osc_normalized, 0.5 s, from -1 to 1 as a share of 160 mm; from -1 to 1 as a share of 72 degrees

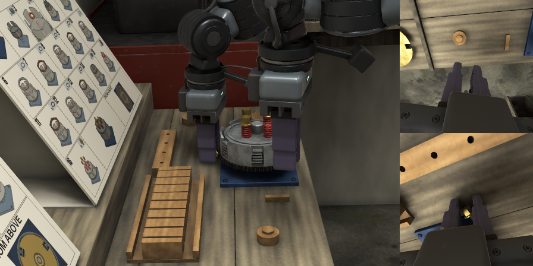R 422 -45 15, 0 0 -100, -18 -98 0, 21. L 310 198 119, 0 0 -100, -26 -96 0, 17. Base. Camera 374 922 468, 6 -92 -40, -100 -4 -5

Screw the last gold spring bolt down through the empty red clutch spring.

[0.005, -0.010, 0.061, 0.000, 0.000, 0.021, 0.68, 0.000, 0.000, 0.000, 0.000, 0.000, 0.000, 0.65, 0.000, 0.000, 0.000]
